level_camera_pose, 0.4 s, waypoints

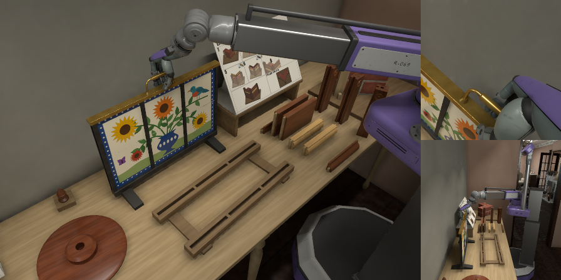R -153 539 848, -9 99 -14, -80 1 59, 22, tips 18 27 122, 20 65 123, 4 63 124, -12 59 118, -28 60 108. Base. Camera 904, 0 68 74, 100 0 0
R462635462491599486420501559022t500500500i500500500m500500500r500500500l500500500 B500500500

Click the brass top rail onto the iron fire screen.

R462620461491599487420500560035t498494499i501510500m500510499r500512501l499513500
